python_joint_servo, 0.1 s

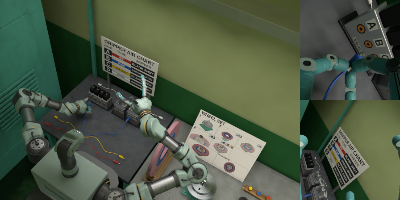R joints 98 41 -55 128 -140 64 -61, 484 -17 590, 66 75 -7, 75 -64 13, 142, tips 0 -82 147, 71 41 147, -71 41 147. L joints 86 62 -126 103 18 -43 -67, 588 401 56, 76 3 -65, 65 3 76, 8, tips 0 12 131, 10 -5 133, -11 -6 132. Torso joints 392. Base. Camera -321 -472 1637, 58 27 -77, 52 -85 9
right.servo_j([1.707, 0.722, -0.966, 2.238, -2.436, 1.120, -1.064])
right.gripper.move(0.142)
right.move_thumb(0.000, -0.082, 0.147)
right.move_index(0.071, 0.041, 0.147)
right.move_middle(-0.071, 0.041, 0.147)
left.servo_j([1.500, 1.080, -2.191, 1.790, 0.320, -0.749, -1.172])
left.gripper.move(0.008)
left.move_thumb(0.000, 0.012, 0.131)
left.move_index(0.010, -0.005, 0.133)
left.move_middle(-0.011, -0.006, 0.132)
torso.move(0.392)
base.move(0.000, 0.000, 0.000)

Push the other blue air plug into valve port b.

right.servo_j([1.708, 0.722, -0.965, 2.240, -2.437, 1.121, -1.063])
left.servo_j([1.488, 1.060, -2.189, 1.744, 0.283, -0.686, -1.193])
left.gripper.move(0.000)
left.move_thumb(0.000, 0.013, 0.132)
left.move_index(0.002, -0.004, 0.128)
left.move_middle(-0.003, -0.004, 0.127)
